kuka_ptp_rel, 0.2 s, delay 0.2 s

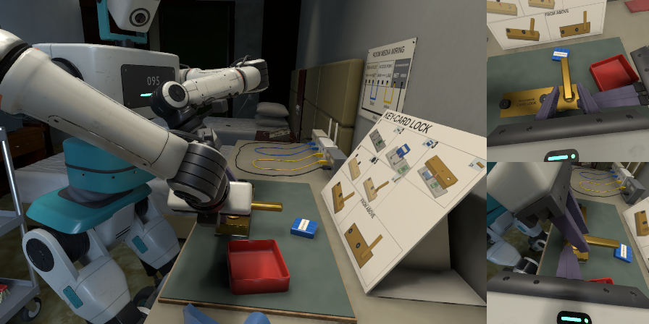R joints -63 131 37 104 -14 50 -104, 393 -121 59, -20 74 -64, 97 26 0, 0. L joints 97 -10 -98 99 -113 100 124, 417 -80 77, 55 15 -82, 26 -96 0, 44. Torso joints 239. Base. Camera 609 -606 344, -32 90 -30, 94 35 4

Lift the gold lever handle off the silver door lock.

R: PTP_REL {A1 0.06, A2 0.01, A3 -0.01, A4 0.05, A5 -0.01, A6 -0.03, A7 0.05}
R: GRIP(0.4)
L: PTP_REL {A1 -0.03, A2 0.32, A3 0.05, A4 0.44, A5 -0.14, A6 -0.20, A7 0.01}
